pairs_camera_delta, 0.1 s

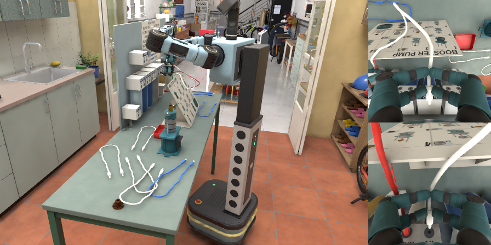R -112 -320 1961, -3 92 40, -21 39 -90, 0, tips 19 -6 108, 19 8 108, -19 11 106, -19 -11 106. L -88 -343 1711, -3 92 40, -23 38 -90, 0, tips 19 6 107, 19 -8 109, -19 -11 107, -19 10 107. Base. Camera 722, 3 -92 -40

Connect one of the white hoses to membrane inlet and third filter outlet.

R: position x=-6 y=-1 z=+3 rotation rx=+0.2 ry=-0.8 rz=+1.8 thumb thumb_x=+0 thumb_y=+12 thumb_z=-11 index index_x=+0 index_y=-19 index_z=-18 middle middle_x=+0 middle_y=-17 middle_z=-16 ring ring_x=+0 ring_y=+18 ring_z=-16 | L: position x=+0 y=+0 z=+0 thumb thumb_x=+0 thumb_y=-11 thumb_z=-10 index index_x=+0 index_y=+19 index_z=-19 middle middle_x=+0 middle_y=+18 middle_z=-15 ring ring_x=+0 ring_y=-17 ring_z=-15 | base forward=+0 left=+0 turn_left=+0.0
